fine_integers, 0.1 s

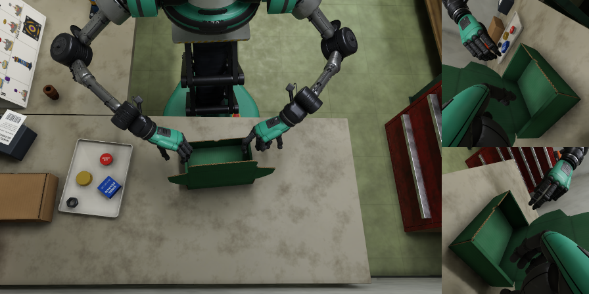R 503 -144 128, 42 6 -91, -3 100 6, 39, tips 15 20 125, 21 75 127, 4 73 126, -13 68 121, -27 71 109. L 494 137 129, 42 -4 -91, -3 100 -5, 96, tips 15 12 123, 24 -106 124, 6 -106 125, -10 -39 67, -21 -39 61. Base. Camera 831 -54 1111, -33 5 -94, 8 100 3
50326,-14399,12790,-251,27071,841,3940,1470,1973,12532,2105,7542,12664,406,7284,12551,-1275,6843,12095,-2705,7139,10915,49406,13655,12892,-517,27043,-650,9600,1542,1198,12254,2372,-10560,12436,640,-10611,12523,-975,-3940,6698,-2075,-3851,6143,0,0,0

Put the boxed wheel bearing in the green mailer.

50325,-14393,12766,-252,27073,840,9074,1470,-1027,12332,2405,10542,12464,606,10184,12651,-975,3843,7895,-2105,3939,8115,49406,13656,12865,-518,27045,-656,9600,1553,1179,12263,2365,-10500,12428,613,-10555,12523,-973,-3958,6645,-2075,-3851,6043,-3,5,1
